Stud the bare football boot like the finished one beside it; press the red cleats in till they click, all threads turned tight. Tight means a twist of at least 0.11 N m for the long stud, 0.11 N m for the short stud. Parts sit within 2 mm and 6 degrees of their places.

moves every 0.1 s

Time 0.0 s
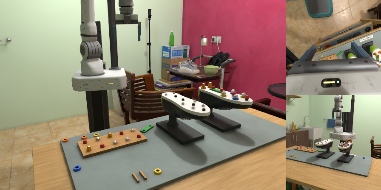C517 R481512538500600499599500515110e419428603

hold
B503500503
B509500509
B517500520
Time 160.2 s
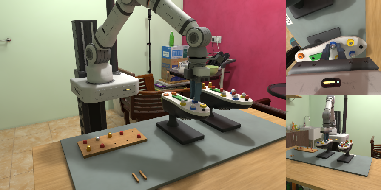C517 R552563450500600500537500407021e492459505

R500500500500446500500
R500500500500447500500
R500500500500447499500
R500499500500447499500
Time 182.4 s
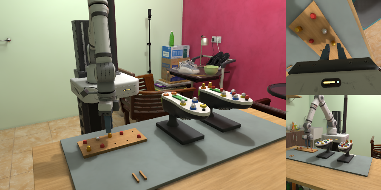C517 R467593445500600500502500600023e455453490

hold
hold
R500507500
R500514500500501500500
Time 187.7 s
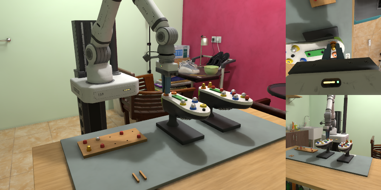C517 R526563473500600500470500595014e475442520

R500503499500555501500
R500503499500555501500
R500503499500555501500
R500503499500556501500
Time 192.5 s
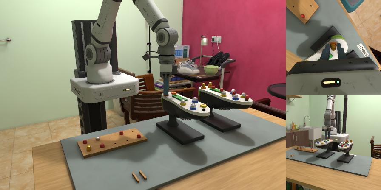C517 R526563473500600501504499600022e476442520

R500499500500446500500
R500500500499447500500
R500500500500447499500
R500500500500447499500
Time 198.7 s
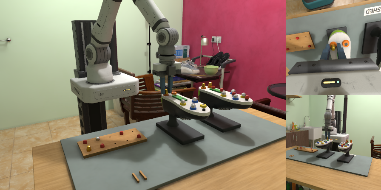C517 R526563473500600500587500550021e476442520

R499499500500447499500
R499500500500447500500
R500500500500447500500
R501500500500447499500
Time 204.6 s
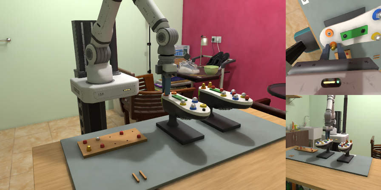C517 R526563473500600500537500407022e476442520

R500499500501447499500
R500499501500446500500
R500500500500446500500
R500500500500447500500
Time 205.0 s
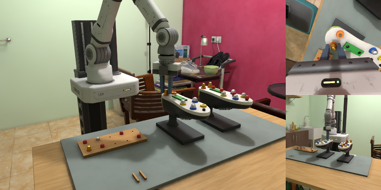C517 R526563473500600500593500463022e476442520

R499500500500447499500
R500500500500447499500
R500500500500447500500
R500500500500446500500
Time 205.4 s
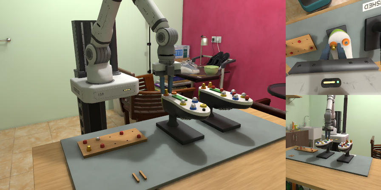C517 R526563473500600500592500540022e476442520

R500500500501446500500
R500499500500447500500
R500500500500447499500
R500500501500446499500
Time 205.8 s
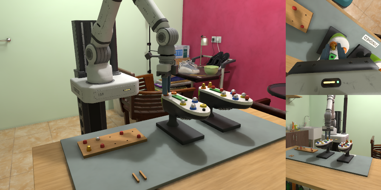C517 R526563473500600500534500594022e476442520

R499500500500446500500
R500499500500447500500
R500499500500447499500
R500500500500446499500
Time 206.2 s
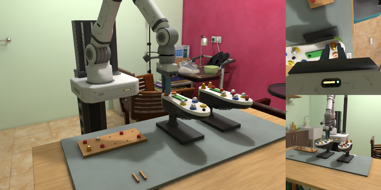C517 R526563473500600500456500590022e475442520

R500500500500446500500
R500500500500447500500
R500500500500447499500
R499500500500450499500
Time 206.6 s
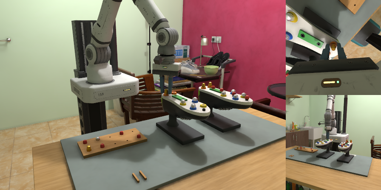C517 R526563473500600500405500530022e476442520

R500499500500469500500
R500499500500489500500
R500500500
R500500500500500500478
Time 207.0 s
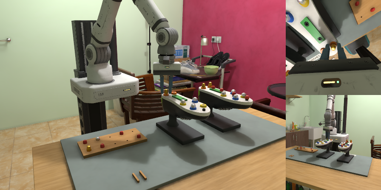C517 R526563473500600500400500502022e475442520

hold
hold
hold
hold
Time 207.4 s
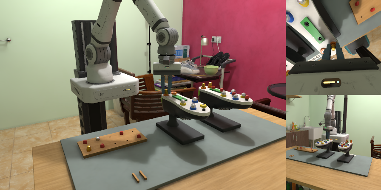C517 R526563473500600500400500502014e476442520

hold
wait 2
R500500500500523500500
R500500500500545500500
R500500500500553501500
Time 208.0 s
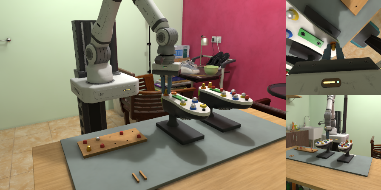C517 R526563473500600500410500544014e476442520

R500500500500553501500
R500500500500553501500
R500500500500553501500
R500500500500554501500
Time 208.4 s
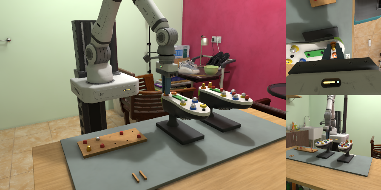C517 R526563473500600500469500595014e476442520

R500500500500554501500
R500500500500553501500
R500500500500553501500
R500500500500554501500
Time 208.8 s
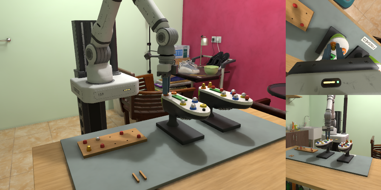C517 R526563473500600500547500588014e476442520

R500500500500554500500
R500500500500553500500
R500500500500553501500
R500500500500554501500
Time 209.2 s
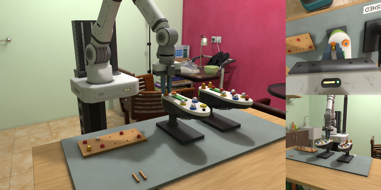C517 R526563473500600500596500527014e476442520

R500500500500554501500
R500499500500553501500
R500499500500553501500
R500499500500554501500
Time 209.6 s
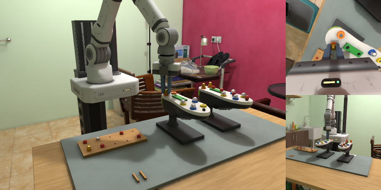C517 R526563473500600501586500449014e476442520

R500499500500554501500
R500499500500553501500
R499499500499553501500
R499499500500554501500
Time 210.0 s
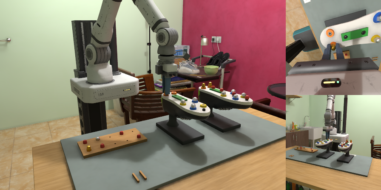C517 R526563473500600500523500403014e476442520

R499499500500554501500
R499499500500553501500
R499499500500549501510
R499499500500531501508
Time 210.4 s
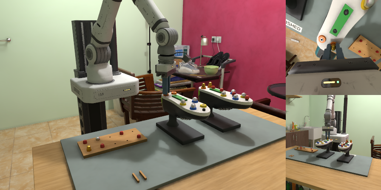C517 R526563473500600500451500413014e475442520

hold
R500499500500502500500
R500500500500497500500
R500500500500478500500
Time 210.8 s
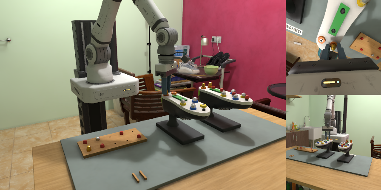C517 R526563473500600500453500412022e475442520

R500500500500457500500
R500500500500448500500
R500500501500447499500
R500500501500446499500
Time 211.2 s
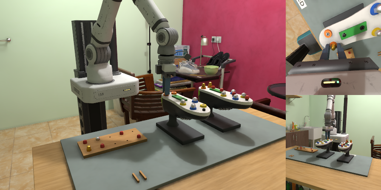C517 R526563473500600500527500404022e476442520

R500500500500446500500
R500500500500447500500
R500500500500447499500
R500499500501447499500
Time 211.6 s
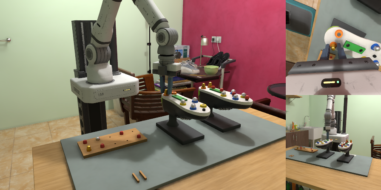C517 R526563473500600500588500453022e476442520

R500499500500446500500
R500500500500446500500
R500500500500447500500
R499500500500447499500
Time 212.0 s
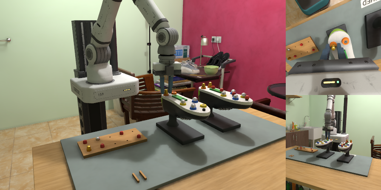C517 R526563473500600500595500531022e476442520

R500500500500446499500
R500499500500446500500
R500500500500447500500
R500500500500447500500
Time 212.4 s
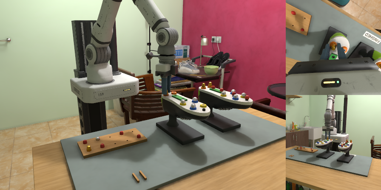C517 R526563473500600500543500590022e476442520

R500500500500447500500
R500499500500446499500
R500500500501446499500
R499500500500447500500
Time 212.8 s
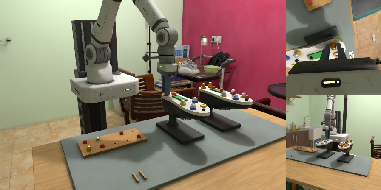C517 R526563473500600500465500594022e476442520

R500500500500447500500
R500499501500446499500
R500500500500446499500
R500500500500447499500
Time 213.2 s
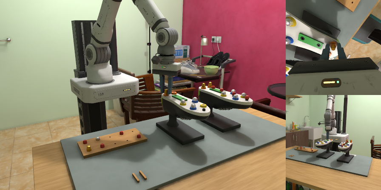C517 R526563473500600500408500539022e476442520

R500500500500451500500
R500499500500469500500
R500499500500489500500
hold
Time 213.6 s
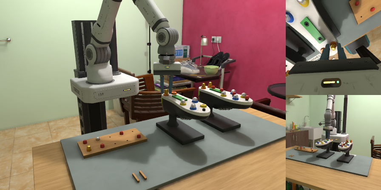C517 R526563473500600500400500503022e476442520

R500500500500500500478
hold
hold
hold
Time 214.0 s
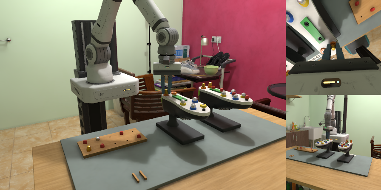C517 R526563473500600500400500503014e476442520

hold
hold
R500500500500522500500
R500500500500544500500
R500500500500552500500
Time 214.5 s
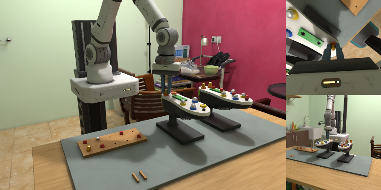C517 R526563473500600500410500543014e476442520

R500500500500552501500
R500500500500552501500
R500500500500553501500
R500500500500553501500
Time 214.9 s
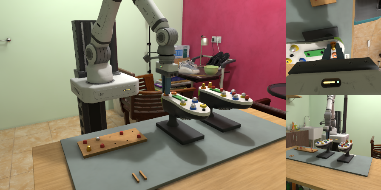C517 R526563473500600500468500595014e476442520

R500500500500552501500
R500500500500552501500
R500500500500553501500
R500500500500553501500
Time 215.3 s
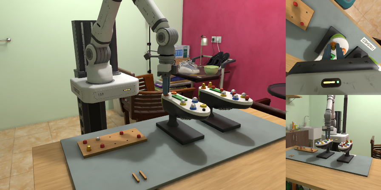C517 R526563473500600500544500590014e476442520

R500500500500552501500
R500500500500552501500
R500500500500553501500
R500500500500553501500
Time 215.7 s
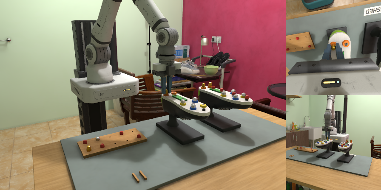C517 R526563473500600501595500531014e476442520

R500500500499552501500
R500500500499552501500
R500500500500553500500
R500500500500553500500
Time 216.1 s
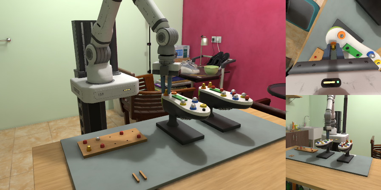C517 R526563473500600500589500455014e476442520

R500500500500551500500
R500500500500540501500
R500500500500528501500
R500500500500519500500
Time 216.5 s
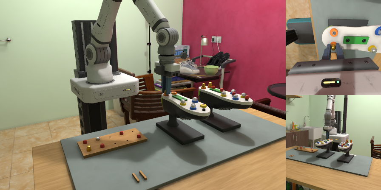C517 R526563473500600500554500416015e476442520

R500500500500513500500
R500500500500507500500
hold
hold
R500499500500501500510
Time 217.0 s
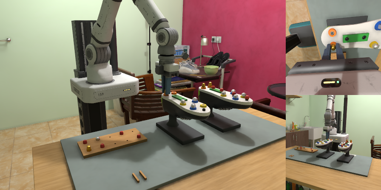C517 R526563473500600500547500412015e476442520

R500499500500501500508
hold
hold
hold
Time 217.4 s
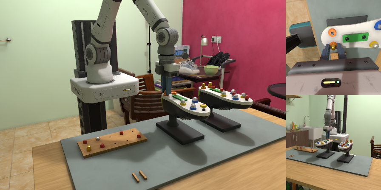C517 R526563473500600500546500411023e476442520

hold
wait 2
R499494500
R499486500500498500500
R496475498500491500500
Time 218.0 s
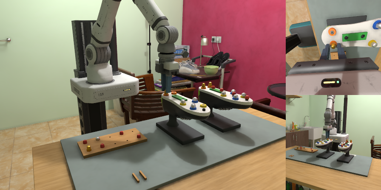C517 R526560473500600500547500412023e474441521

R490470496500482500500
R477479490500472500500
R465495484500465500500
R460511481500462500500
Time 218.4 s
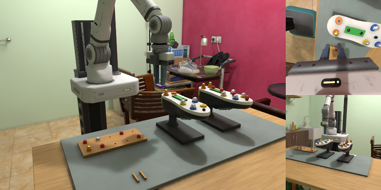C517 R516552468500600500577500436023e467437523

R460520482500461499500
R461524483500460500500
R461525483500460500500
R461525482500461500500
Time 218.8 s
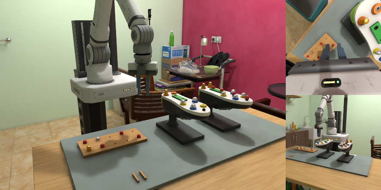C517 R499562460500600500600500490023e463439517

R461525482500461500500
R461525483500461500500
R461525483499461500500
R462525482499461500500
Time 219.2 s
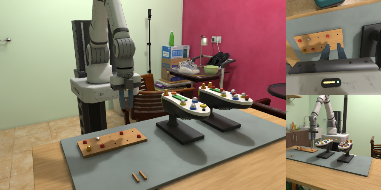C517 R483573452500600501588499547023e459443506

R462524482499460500500
R462524482499460500500
R462525483500461500500
R465524485500461500500
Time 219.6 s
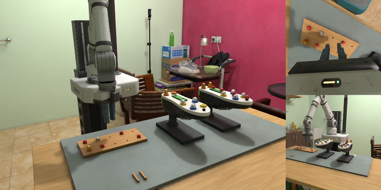C517 R466584444500600501547499588023e453449495

R470521487499462500500
R479516491499470500500
R487511495500479500500
R495506497500489500500
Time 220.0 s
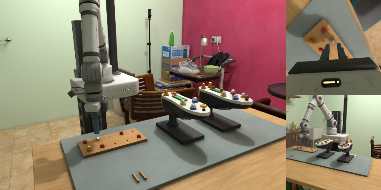C517 R456592439500600501503499600023e449454488

R499503499
R500501500
hold
hold
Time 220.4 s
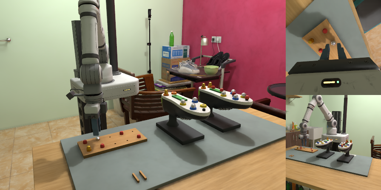C517 R456593439500600500501500600023e448455487

R500507500500502500500
R500515500500503500500
R500516500
R500512500
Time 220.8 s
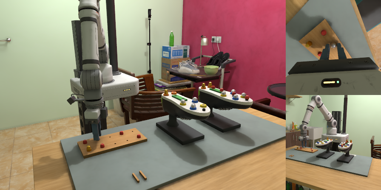C517 R456598439500600501503499600023e449458484

R500507501
R500504500
R500502500
hold
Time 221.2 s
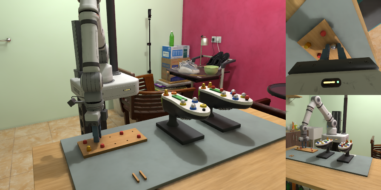C517 R456600439500600500503500600023e449459483

hold
R500500500500500501477
hold
hold
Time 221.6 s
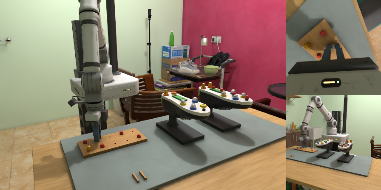C517 R456600439500600500503500600015e450459483

hold
hold
hold
R500493500
R501485500
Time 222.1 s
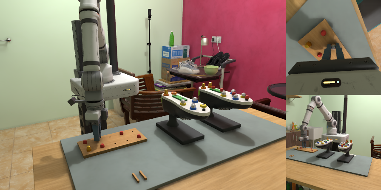C517 R456598439500600501503499600014e449459483

R506476500
R514471500500499499500
R528470499500494499500
R541472498500488500500
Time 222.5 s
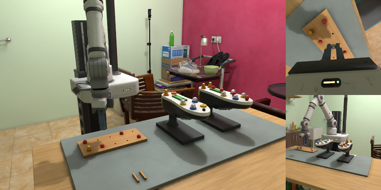C517 R465586439500600500497500600014e452452491

R549475498500481500500
R552478498500476500500
R551480497500474499500
R551480497500474499500
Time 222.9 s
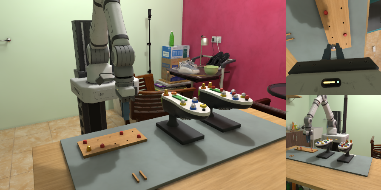C517 R487576438500600500462500593014e462450497

R551480497500474499500
R551480498500474499500
R551480498500474499500
R551480497500474500500
